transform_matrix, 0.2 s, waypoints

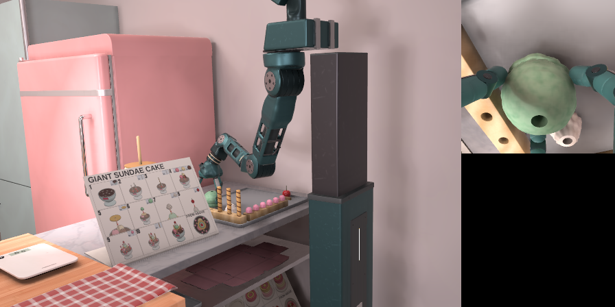R 525 -124 57, 0 0 -100, -80 -60 0, 72, tips 0 -43 152, 38 22 153, -40 23 153. Base. Camera -756 1314 563, 62 -76 -16, -78 -63 -4
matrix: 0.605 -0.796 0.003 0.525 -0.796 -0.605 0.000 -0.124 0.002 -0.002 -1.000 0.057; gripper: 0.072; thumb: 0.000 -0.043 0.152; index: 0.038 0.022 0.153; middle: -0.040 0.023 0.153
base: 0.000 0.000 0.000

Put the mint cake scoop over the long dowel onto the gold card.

matrix: 0.612 -0.791 0.003 0.533 -0.791 -0.612 0.000 -0.112 0.002 -0.002 -1.000 0.097; gripper: 0.057; thumb: 0.000 -0.041 0.152; index: 0.032 0.019 0.152; middle: -0.035 0.020 0.152
